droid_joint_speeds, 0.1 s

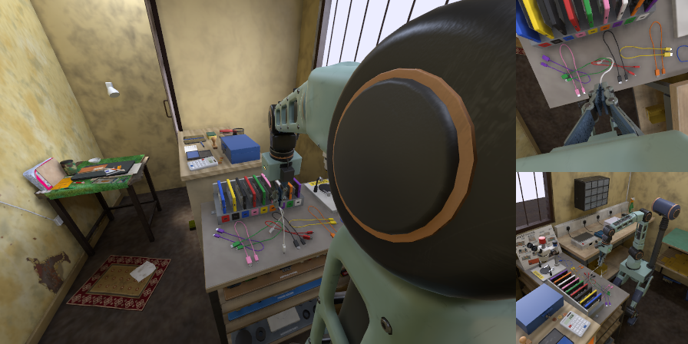R joints 25 -4 12 109 -1 67 -14, 417 -99 1031, 14 -7 -99, 1 -100 7, 2. Torso joints 228. Base. Camera 6 106 1391, 83 -27 -48, -31 -95 0

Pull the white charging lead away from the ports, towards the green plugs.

[-0.28, -0.02, 0.37, 0.30, -0.36, -0.28, 0.79, 1.00, 0.000, 0.000, 0.000, 0.00]
